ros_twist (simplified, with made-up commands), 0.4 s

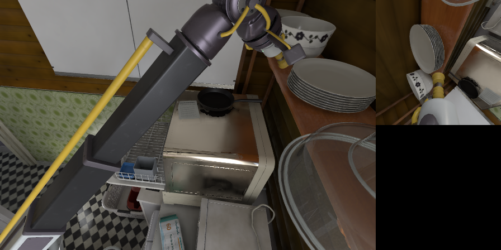R 878 -225 1821, 72 -19 -67, -68 0 -74, 40. Camera 482 -441 2006, 40 60 -69, 84 -54 2

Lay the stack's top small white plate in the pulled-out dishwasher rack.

twist: {linear: {x: 0.073, y: -0.022, z: -0.003}, angular: {x: 0.00, y: 0.02, z: 0.00}}
gripper: {position: 0.040}
